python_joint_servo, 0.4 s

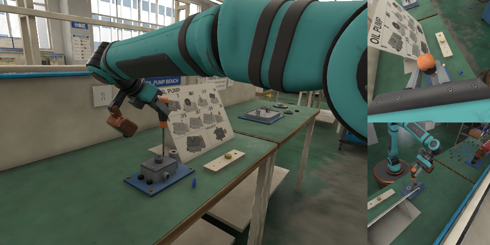R joints 13 12 85 -51 85 -85, 732 -332 223, -16 -76 -63, -98 20 1, 33. Camera 289 212 390, 53 -80 -28, -83 -56 4
arm.servo_j([0.226, 0.216, 1.479, -0.893, 1.475, -1.492])
arm.gripper.move(0.033)

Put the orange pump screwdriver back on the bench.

arm.servo_j([0.227, 0.202, 1.483, -0.893, 1.446, -1.528])
arm.gripper.move(0.015)
